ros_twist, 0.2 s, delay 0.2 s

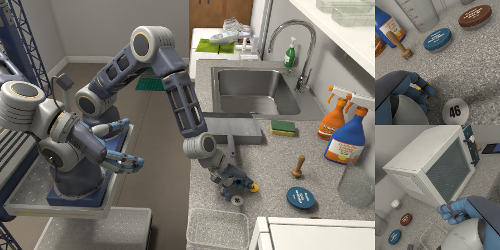R 450 -296 343, 79 52 -32, 41 -84 -37, 81, tips 13 -10 103, 18 89 104, 3 90 105, -11 90 102. L 714 -165 19, 10 -29 -95, -94 -35 1, 33, tips 13 -8 92, 13 -71 92, 5 -36 63, -8 -34 56. Camera 587 -703 702, -4 79 -61, 100 5 0

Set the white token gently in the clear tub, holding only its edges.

right_twist: {linear: {x: 0.000, y: 0.000, z: 0.000}, angular: {x: 0.00, y: 0.00, z: 0.00}}
right_gripper: {position: 0.081}
right_thumb: {thumb_x: 0.000, thumb_y: 0.000, thumb_z: 0.000}
right_index: {index_x: 0.000, index_y: 0.000, index_z: 0.000}
right_middle: {middle_x: 0.000, middle_y: 0.000, middle_z: 0.000}
right_ring: {ring_x: 0.000, ring_y: 0.000, ring_z: 0.000}
left_twist: {linear: {x: 0.004, y: -0.022, z: -0.014}, angular: {x: -0.03, y: 0.00, z: -0.14}}
left_gripper: {position: 0.033}
left_thumb: {thumb_x: 0.000, thumb_y: 0.000, thumb_z: 0.000}
left_index: {index_x: 0.000, index_y: 0.000, index_z: 0.000}
left_middle: {middle_x: 0.000, middle_y: 0.000, middle_z: 0.000}
left_ring: {ring_x: 0.000, ring_y: 0.000, ring_z: 0.000}
